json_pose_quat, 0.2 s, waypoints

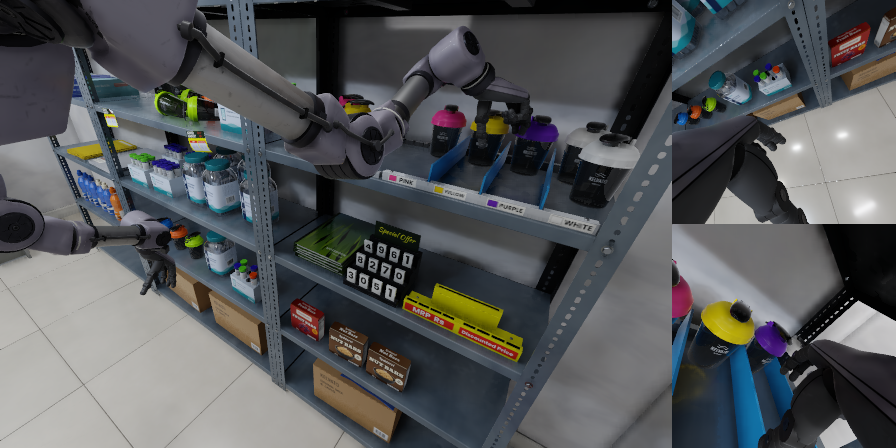R 656 -595 1367, 10 -29 -95, 60 -74 29, 78, tips 14 0 124, 25 93 126, 5 93 126, -11 40 66, -27 38 60. L 330 263 858, -50 0 -87, -85 -18 49, 96, tips 15 12 123, 26 -105 124, 5 -106 125, -16 -106 122, -40 -102 103. Base. Camera -137 -516 1529, 80 32 -50, 39 -92 3
{"right": {"position": [0.656, -0.595, 1.367], "rotation": [0.157, 0.934, 0.322, -0.001], "gripper": 0.078, "thumb": [0.014, 0.000, 0.124], "index": [0.025, 0.093, 0.126], "middle": [0.005, 0.093, 0.126], "ring": [-0.011, 0.040, 0.066], "little": [-0.027, 0.038, 0.060]}, "left": {"position": [0.330, 0.263, 0.858], "rotation": [0.164, 0.742, -0.619, -0.198], "gripper": 0.096, "thumb": [0.015, 0.012, 0.123], "index": [0.026, -0.105, 0.124], "middle": [0.005, -0.106, 0.125], "ring": [-0.016, -0.106, 0.122], "little": [-0.040, -0.102, 0.103]}, "base": [0.000, 0.000, 0.000]}

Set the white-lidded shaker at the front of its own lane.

{"right": {"position": [0.651, -0.620, 1.369], "rotation": [0.204, 0.887, 0.410, -0.055], "gripper": 0.096, "thumb": [0.015, -0.011, 0.124], "index": [0.026, 0.104, 0.126], "middle": [0.005, 0.104, 0.125], "ring": [-0.011, 0.040, 0.065]}, "left": {"rotation": [0.162, 0.742, -0.620, -0.194]}}
